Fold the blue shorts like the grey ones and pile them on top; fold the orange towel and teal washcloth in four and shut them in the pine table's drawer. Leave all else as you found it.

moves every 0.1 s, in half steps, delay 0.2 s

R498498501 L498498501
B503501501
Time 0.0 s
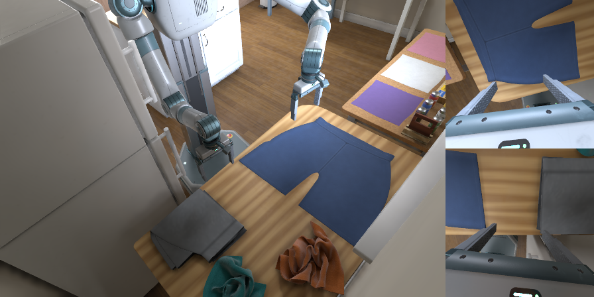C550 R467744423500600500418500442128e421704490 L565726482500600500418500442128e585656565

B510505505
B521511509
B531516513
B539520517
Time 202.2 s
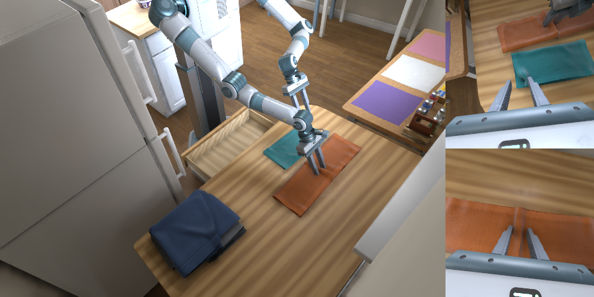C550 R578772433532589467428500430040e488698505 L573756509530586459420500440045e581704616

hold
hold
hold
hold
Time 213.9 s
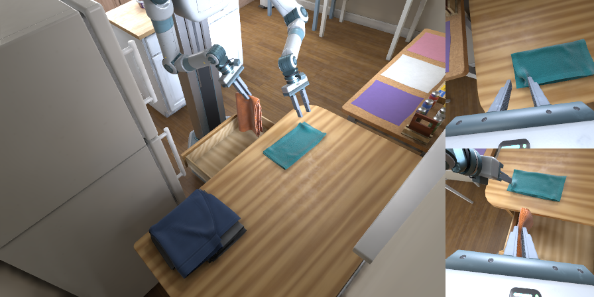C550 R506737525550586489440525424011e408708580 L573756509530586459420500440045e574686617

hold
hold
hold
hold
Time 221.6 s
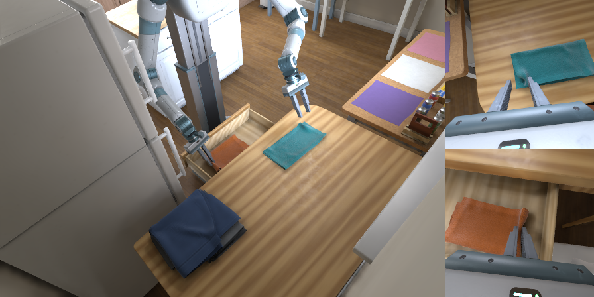C550 R450797471537589475431508428011e378704551 L572756508530586459420500440045e574686617

hold
hold
R496500499498500499512
R495498496498502501519
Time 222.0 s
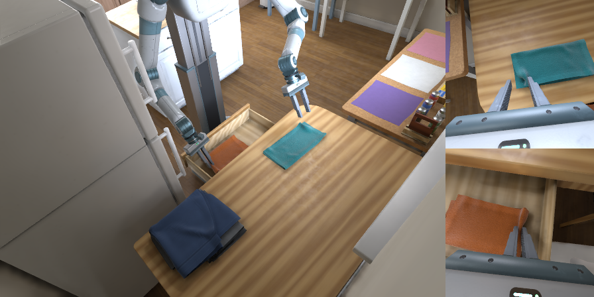C550 R449799471536589474431507428011e379704551 L572756508530586459420500440045e574686617

R493498496
R494498494497502503507
R494498494497502503500
R493498496497502503507
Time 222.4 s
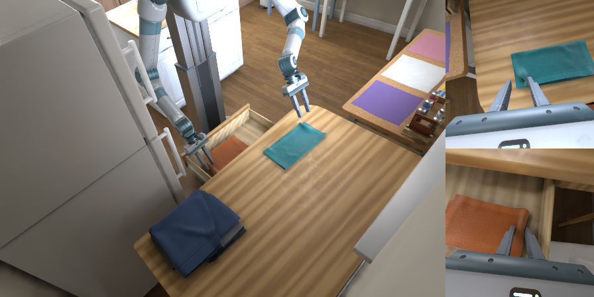C550 R448799470535589472430505429037e379704552 L572756508530586459420500440045e574686617

R493498496497502503500
R493496496
R494484498
R496466499
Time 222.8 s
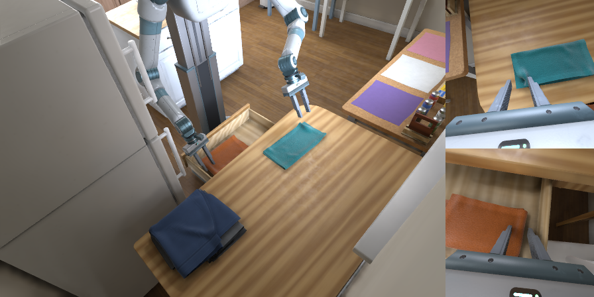C550 R447799469533590471429503429044e379705552 L572756508530586459420500440045e574686617

R498444501498500499500
R501426502496500499500
R501416509492502498500
R501412517491502495500
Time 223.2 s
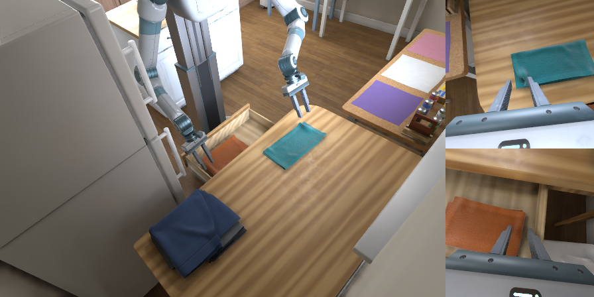C550 R447791468533589470429503429044e377703554 L572756508530586459420500440045e574686617

R504412528489502495500
R503416537489502495500e481486561
R503428539491502495500e486488560
R502444534493502496500e491488550
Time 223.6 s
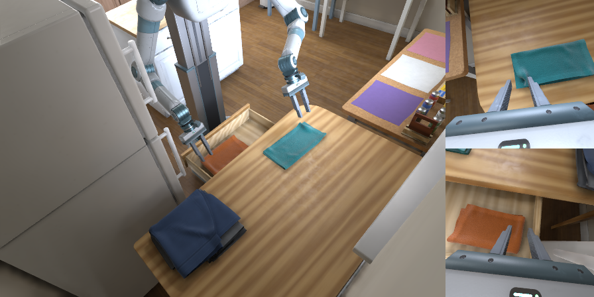C550 R447779471535587465429501430044e373702559 L572756508530586459420500440045e574686617

R502464521495500496500e494492532
hold
hold
R499498502
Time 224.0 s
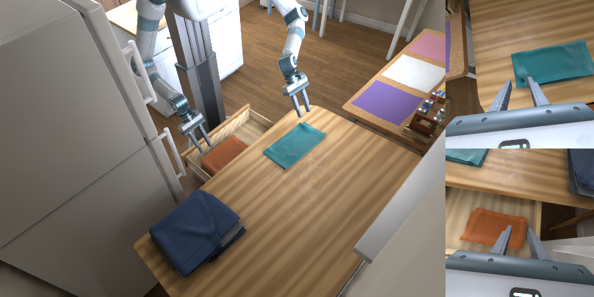C550 R448770476536585462428499431044e371700568 L573756508530586459420500440045e573686617

hold
hold
L495500490502500501500
L489502476503498503504
L480504454505498506500
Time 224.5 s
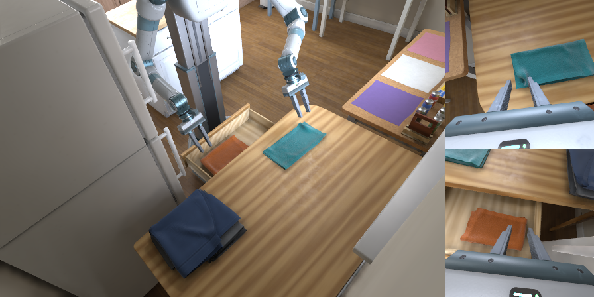C550 R448770476537585461428500430044e371700568 L572756508530586460420500440045e573686617

L473506437506496506503
L468508427508496507500
L465508422510496507503
L467508423508496507500
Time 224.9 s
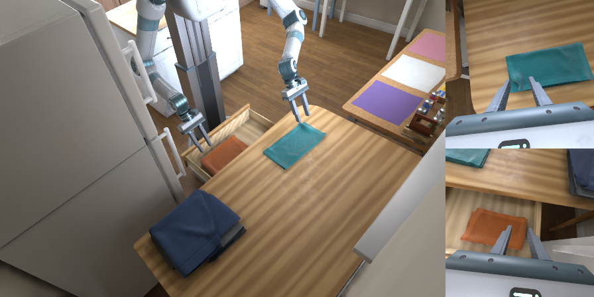C550 R448770476537585462428500430044e371700568 L569758499528589463421500439052e569686606

L466508425508496507503
L466508425508496507500e455476401
L468508427508496507500
L473506437508496507500
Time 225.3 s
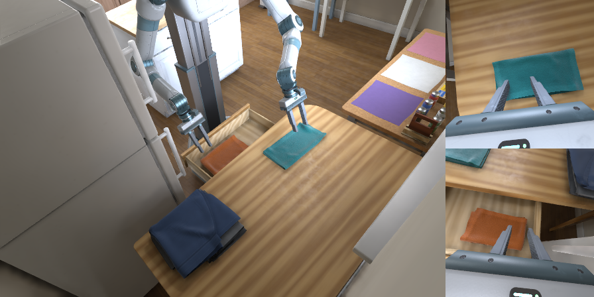C550 R448770476537585462428500430044e371700568 L564759488526591468422500437058e563685594

L477504451
L487500469
L493498488501500502503
hold
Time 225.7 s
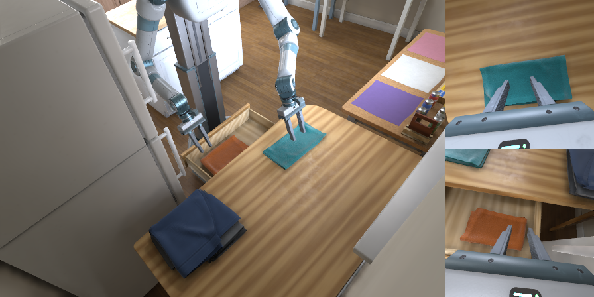C550 R448770476537585462428500430044e371700568 L560761477523593473423500436058e556681579

hold
L499498502
hold
hold
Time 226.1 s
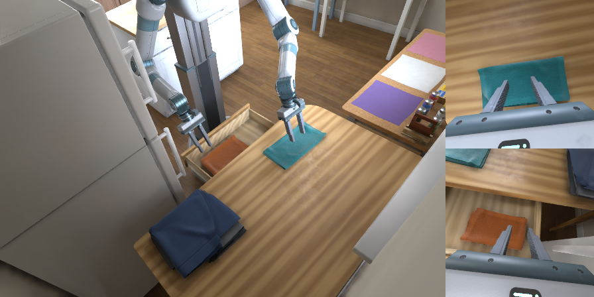C550 R448770476537585462428500430044e371700568 L559761476522594473423500436061e554680577

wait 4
L501498504
hold
hold
hold
L500514500
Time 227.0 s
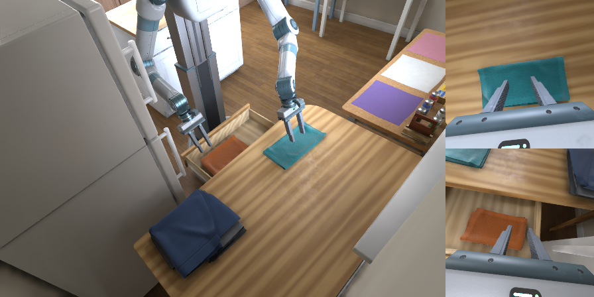C550 R448770476537585462428500430044e371700568 L559761476522594473423500436061e554680577

L497532495
L497546491500502500500
L495550490
L497544495498502499500
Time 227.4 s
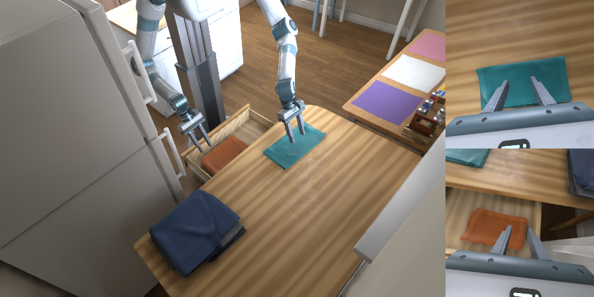C550 R448770476537585462428500430044e371700568 L559765475522594473423500436061e552680575

L496536499
L499526502
L499516502
L499508502500500500497
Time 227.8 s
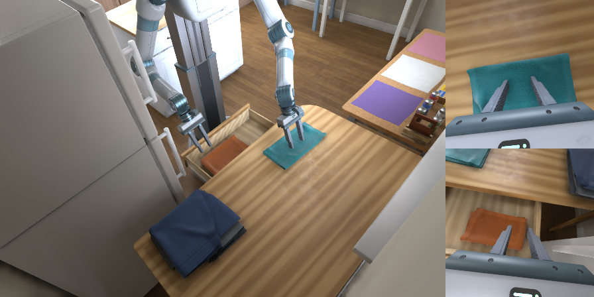C550 R448770476537585462428500430044e371700568 L559771474522594473423500437061e548681573

hold
hold
hold
hold
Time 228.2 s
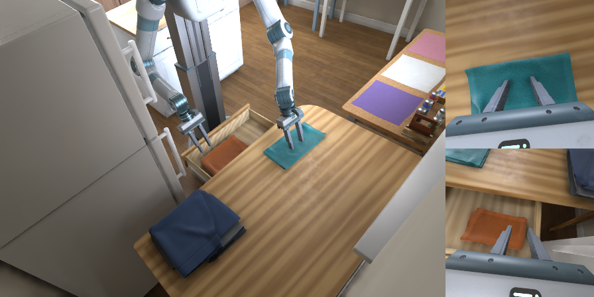C550 R448770476537585462428500430044e371700568 L558773474522594473422500437058e547681573

hold
L501502502500500500495
hold
L501502504500500500497
L501502504500500500490
L501502504500500500495
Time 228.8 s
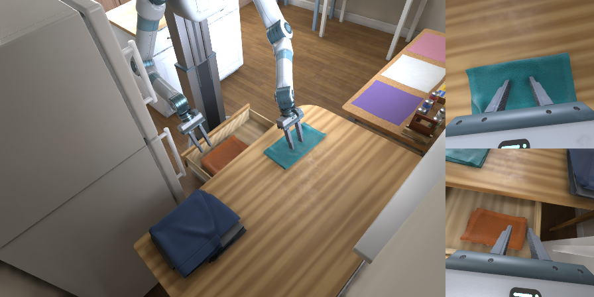C550 R448770476537585462428500430044e371700568 L558773474522594473422500437053e547681572

hold
L503502505500500500493
hold
hold
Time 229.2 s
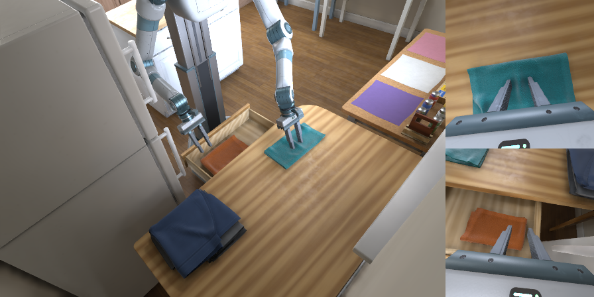C550 R448770476537585462428500430044e371700568 L558773474522594473422500437046e547681572

hold
L501502504500498500493
hold
hold
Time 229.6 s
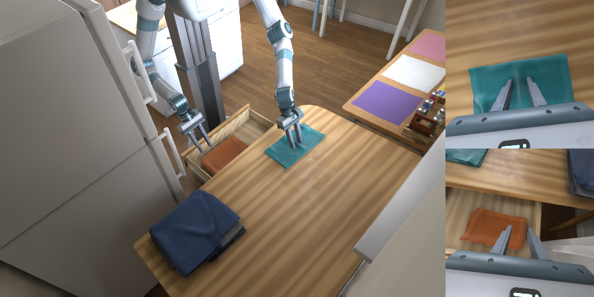C550 R448770476537585462428500430044e371700568 L558773474522594472422500437032e547681573

hold
L501502504500500500493
hold
L503502505500500500493
hold
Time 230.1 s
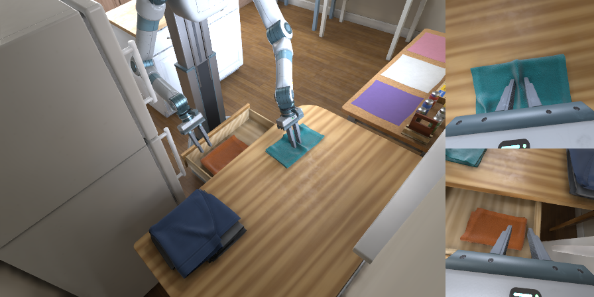C550 R448770476537585462428500430044e371700568 L558773474522593472422500437025e547681573

hold
L501502504502500501491
L501502504502500501491
L501504504500500500494
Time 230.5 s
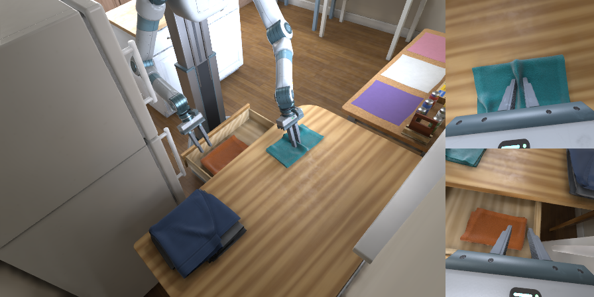C550 R448770476537585462428500430044e371700568 L558773474522593472422500437019e547681573

L501504504500500500494
L501504504500500500495
L501504504500500500495
hold
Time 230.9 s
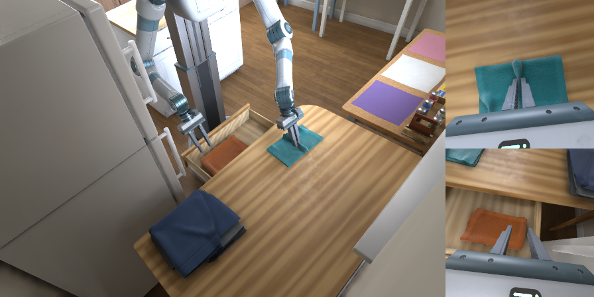C550 R448770476537585462428500430044e371700568 L558772474522593472422500437009e547681573

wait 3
L503488505
L503472505
L501448504
L501426502e538486512
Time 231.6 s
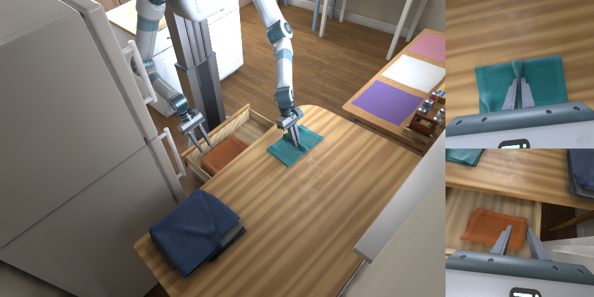C550 R448770476537585462428500430044e371700568 L558772474523593472422500437009e548681573

L499412504
L501410504
L499410504
L501410502
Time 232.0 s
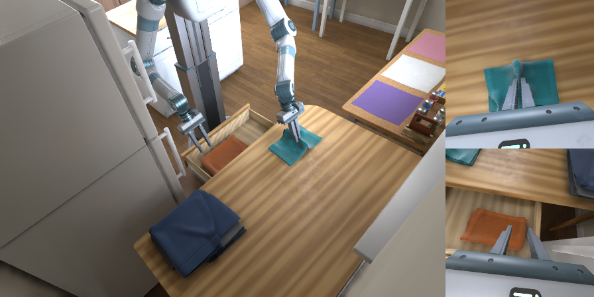C550 R448770476537585462428500430044e371699568 L558761474523593472422500437009e554679576

L499410504
L498412506
L496412513e533476502
L492414519
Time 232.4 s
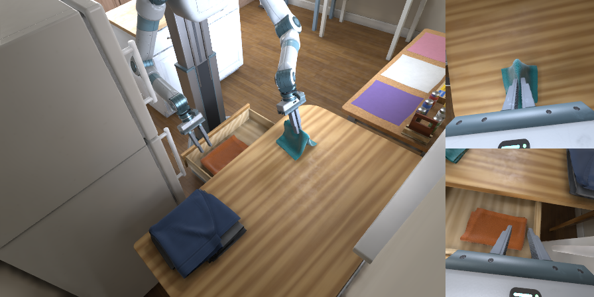C550 R448770476537585462428500430044e371699568 L558746474523593472422500437009e559676577

L491428522
L492444520
L494464513
hold
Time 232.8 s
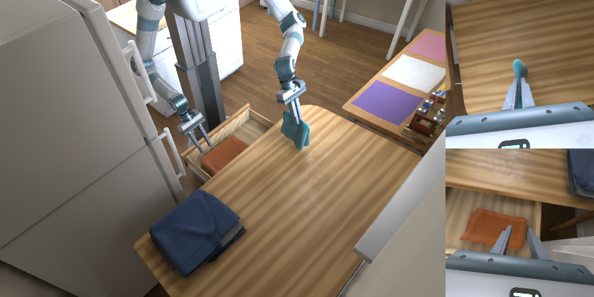C550 R448770476537585462428500430044e371699568 L558734476523593472422500437009e563674578

hold
hold
hold
L501498504
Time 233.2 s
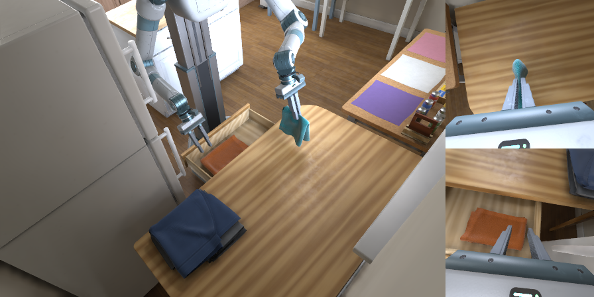C550 R448770476537585462428500430044e371699568 L557730478522593473422500437009e564673578

hold
hold
hold
hold
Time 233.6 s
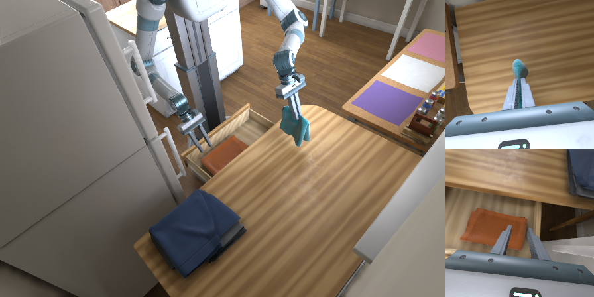C550 R448770476537585462428500430044e371699568 L557730478522593473422500437009e564673578

hold
hold
hold
hold
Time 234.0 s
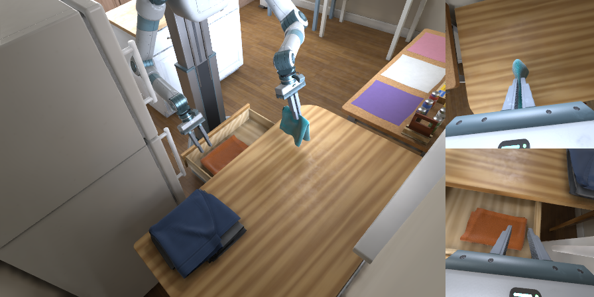C550 R448770476537585462428500430044e371699568 L557730478522593473422500437009e564673578

hold
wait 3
L497498518
L491498535499498502500
L485498562
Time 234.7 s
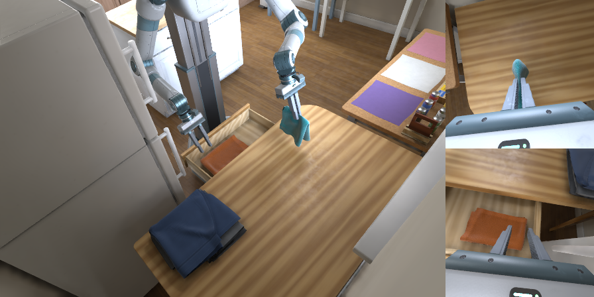C550 R448770476537585462428500430044e371699568 L557730478522593473422500437009e565673578

L480500580
L476502593500496500500
L475504597e517530566
L475504597502496501500e517526566
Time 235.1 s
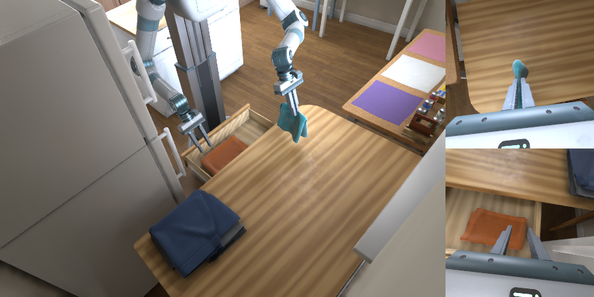C550 R448770476537585462428500430044e371699568 L555730487522593472423500436009e567678587

L475506597502496501500e516526565
L471508596e509526566
L471508596500496500500e507526567
L468508597500496500500
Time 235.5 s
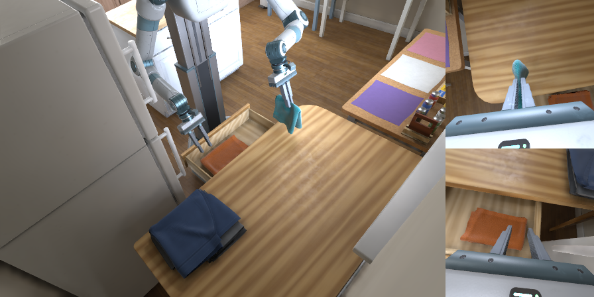C550 R448770476537585462428500430044e371700568 L550731503523594473424500435009e570683599

L468510599500496500500
L465512602500496500500
L464514604
L462516603502496501500
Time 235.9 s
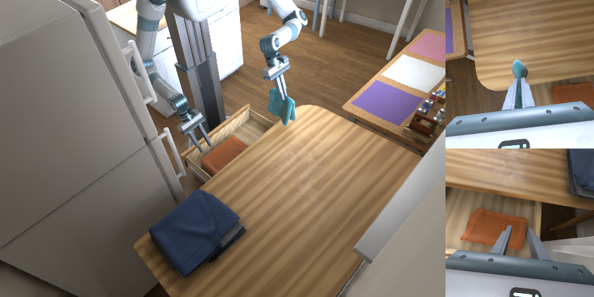C550 R448770476537585462428500430044e371700568 L545733519524593473425500434009e570687611

L463520600502496501500e493520571
L466524592502494501500e492518567
L469530580e489516564
L471540567e486516559
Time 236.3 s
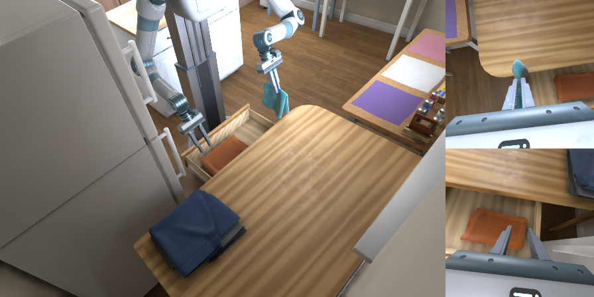C550 R448770476537585462428500430044e371700568 L539736535524594474426500432009e569691623

L476554551e484516552
L481574542500498500500e481516549
L484590533e478518545
L487594523e476516537
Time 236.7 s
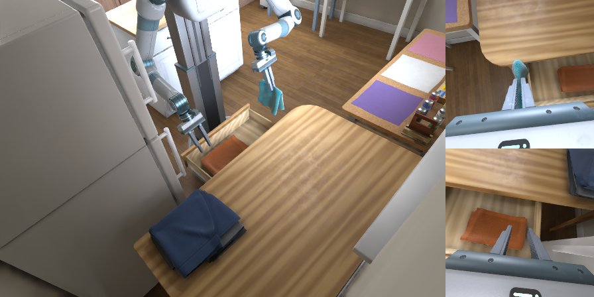C550 R448770476537585462428500430044e371700568 L535743545524594475427500431009e567694632

L484586512500498500500e473518519
L472568487501498498500e463522484
L454554465503496497500e449530453
L440544444504496495500e436532428
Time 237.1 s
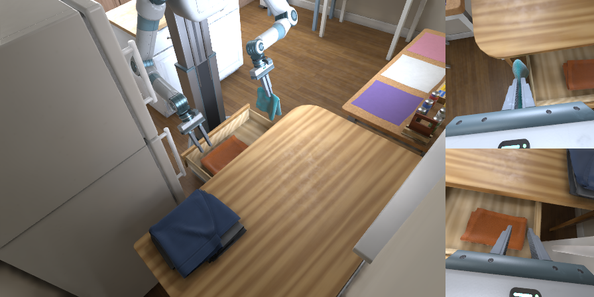C550 R448770476537585461428500430044e371700568 L533757549525594475428501431009e564696636

L430540435504496495500e427532417
L430540435e428526420
L431540437
L435540440501498498500
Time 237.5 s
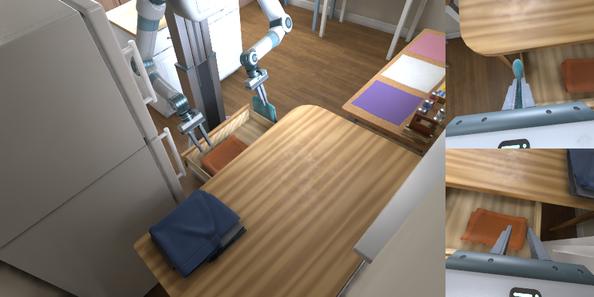C550 R448770476537585462428500430044e371700568 L523766540527594478429504430009e551702623

L438540443
L446534450
L457526462
L473516477
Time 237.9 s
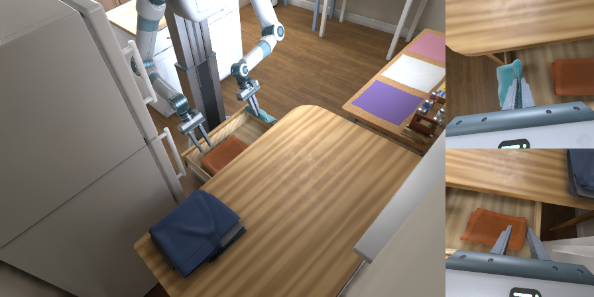C550 R448770476537585462428500430044e371700568 L514772531529593479430505429009e543704615

hold
hold
hold
hold
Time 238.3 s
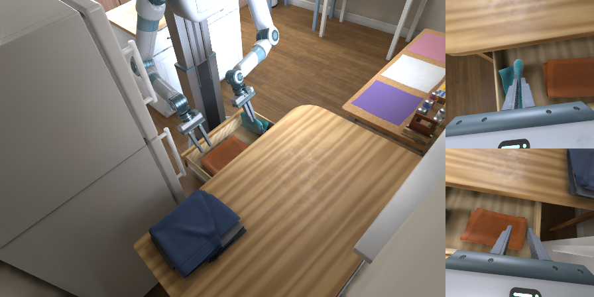C550 R448770476537585462428500430044e371700568 L508776526529593478430505429009e536705610

hold
hold
hold
hold
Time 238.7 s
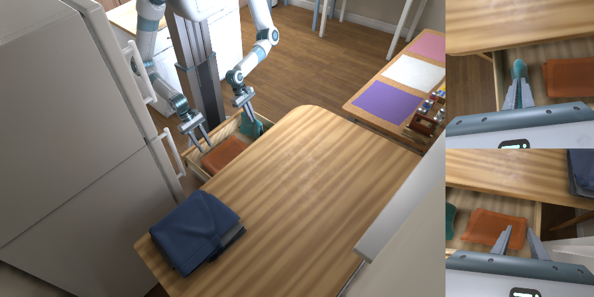C550 R448770476537585462428500430044e371700568 L508776526528593478430505429009e536705610

hold
hold
hold
hold
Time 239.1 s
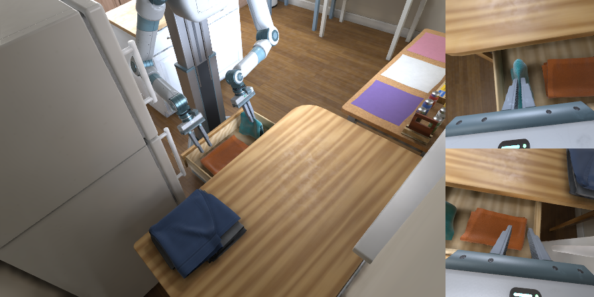C550 R448770476537585462428500430044e371700568 L508776526528593478430505429009e536705610

hold
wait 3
L503486505503498497500
L504472507506496495500e506494487
L509460511506496494500
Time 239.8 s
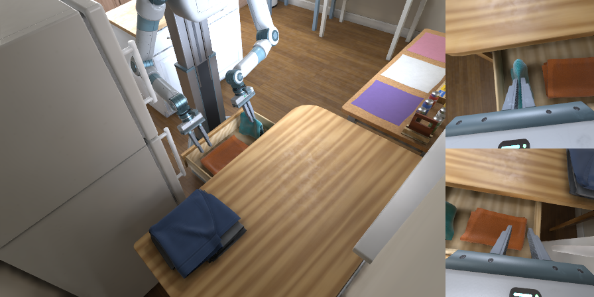C550 R448770476537585462428500430044e371700568 L509776526529593478430505429009e536705610

L516456517509494490500
L523466526512494489500
L529478530512492487500
L536490538515492486500
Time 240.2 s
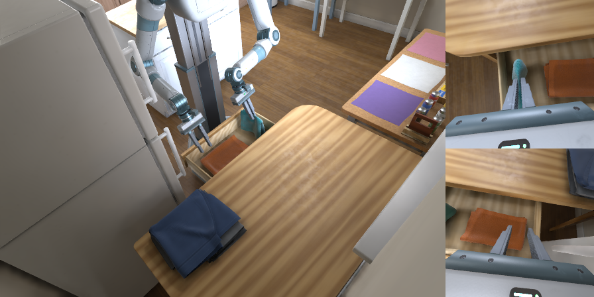C550 R448770476537585462428500430044e371700568 L510770527532593482431510428009e538704608

L542494542515492486500
L542496542512492487500
L535498536510494488500
L522500525
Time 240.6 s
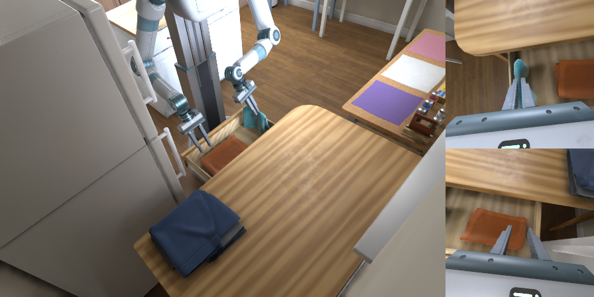C550 R448770476537585462428500430044e371700568 L516769533539591491435521427009e538704609

hold
hold
L501498502
hold
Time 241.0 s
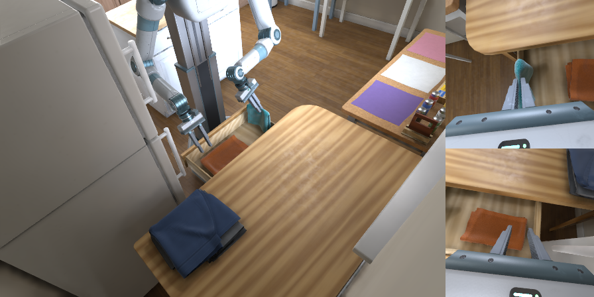C550 R448770476537585462428500430044e371700568 L520769536543590495438525426009e539704610

hold
hold
hold
hold
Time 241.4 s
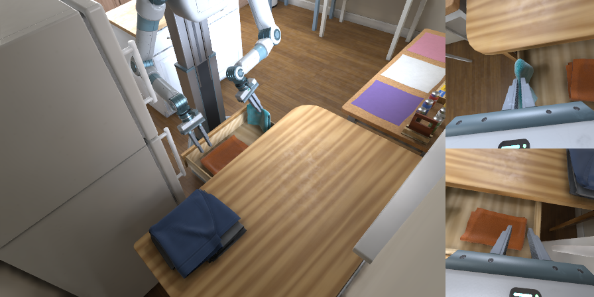C550 R448770476537585462428500430044e371700568 L520769536543590495438526426009e539704610

hold
hold
hold
hold
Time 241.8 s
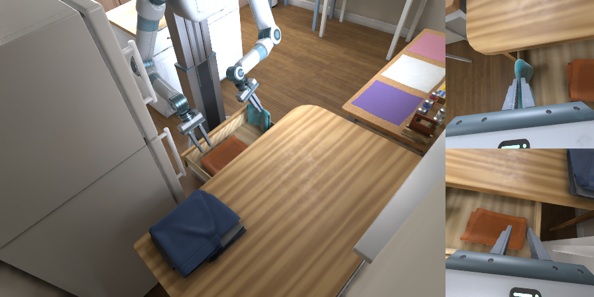C550 R448770476537585462428500430044e371700568 L520769536543590495438526426009e539704610

hold
hold
hold
hold
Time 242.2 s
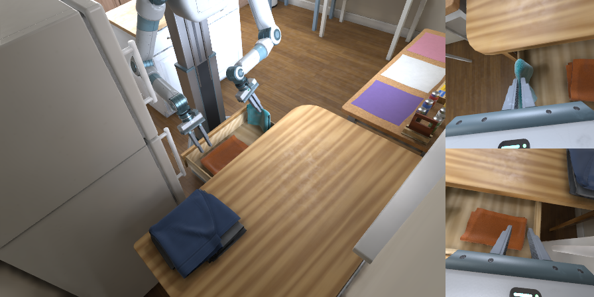C550 R448770476537585462428500430044e371700568 L520769536543590495438526426009e539704610

hold
hold
hold
hold
hold
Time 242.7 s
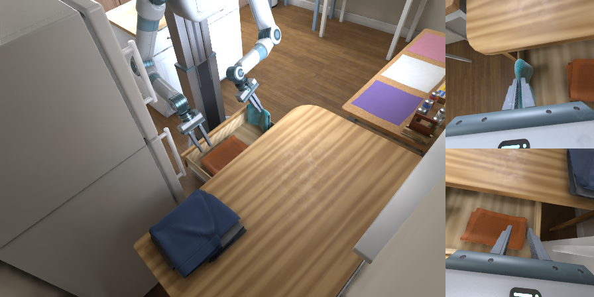C550 R448770476537585462428500430044e371700568 L520769536543590495438526426009e539704610

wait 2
L501500504
L504506507502500499500e505496497
L507514511e506498500
L506518508503498497500
